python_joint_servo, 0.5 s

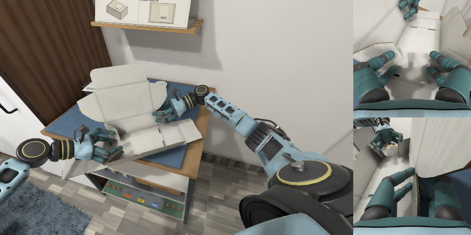R joints 37 47 -30 69 125 -73 12, 568 -230 65, 25 92 -30, 95 -29 -9, 0, tips 19 0 129, 19 12 129, -19 8 129, -19 -4 130. L joints 58 30 -67 80 114 -51 25, 531 -36 49, 3 -88 -47, -100 -2 -2, 65, tips 18 41 125, 19 -41 125, -19 -41 125, -19 40 125. Torso joints 599. Base. Head -33 43. Camera 121 -45 505, 61 -40 -68, -54 -84 0
right.servo_j([0.646, 0.821, -0.526, 1.199, 2.185, -1.275, 0.210])
right.gripper.move(0.000)
right.move_thumb(0.019, 0.000, 0.129)
right.move_index(0.019, 0.012, 0.129)
right.move_middle(-0.019, 0.008, 0.129)
right.move_ring(-0.019, -0.004, 0.130)
left.servo_j([1.013, 0.523, -1.163, 1.392, 1.991, -0.896, 0.437])
left.gripper.move(0.065)
left.move_thumb(0.018, 0.041, 0.125)
left.move_index(0.019, -0.041, 0.125)
left.move_middle(-0.019, -0.041, 0.125)
left.move_ring(-0.019, 0.040, 0.125)
torso.move(0.599)
base.move(0.000, 0.000, 0.000)
head.move(-0.575, 0.752)

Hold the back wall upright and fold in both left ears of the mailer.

right.servo_j([0.656, 0.820, -0.542, 1.193, 2.164, -1.282, 0.212])
right.move_thumb(0.018, 0.018, 0.118)
right.move_index(0.020, -0.026, 0.102)
right.move_middle(-0.018, -0.027, 0.099)
right.move_ring(-0.018, 0.034, 0.093)
left.servo_j([1.017, 0.505, -1.163, 1.367, 1.991, -0.902, 0.432])
left.gripper.move(0.098)
left.move_thumb(0.018, 0.054, 0.131)
left.move_index(0.019, -0.062, 0.132)
left.move_middle(-0.019, -0.054, 0.131)
left.move_ring(-0.019, 0.063, 0.132)
